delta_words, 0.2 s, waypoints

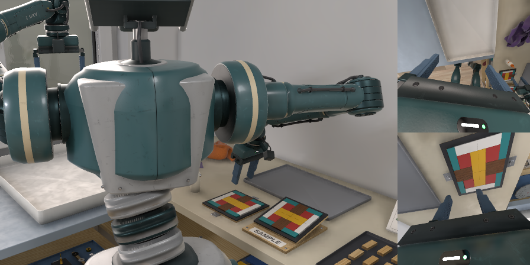R 144 532 1237, -16 97 19, -75 0 -66, 57. L -403 236 1269, 0 100 0, 95 0 31, 110. Base. Camera 611, 0 30 95, 100 -1 0

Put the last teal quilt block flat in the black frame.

R right 1 up 46 near 11 tipnear 5 tipright 4 open 3 L right 0 B500500500
